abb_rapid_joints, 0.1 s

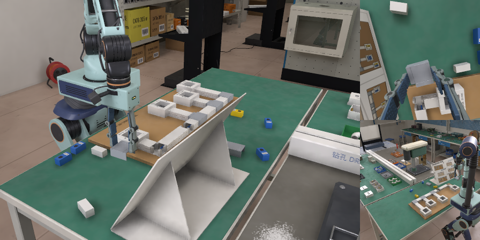R joints 45 27 7 107 -4 46 51, 392 -298 114, 0 0 -100, -100 -7 0, 56. Torso joints 333. Base. Camera 975 -935 613, -46 77 -45, 85 53 2
MoveAbsJ [44.9,27.2,6.9,107.2,-4.5,45.9,50.5], vmax, fine, tool0;
g_MoveTo 55.7;
Set_torso [333.2];
Set_base [0.0,0.0,0.0];

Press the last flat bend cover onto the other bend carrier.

MoveAbsJ [46.0,25.4,11.4,110.6,-6.8,44.8,35.8], vmax, fine, tool0;
g_MoveTo 45.4;
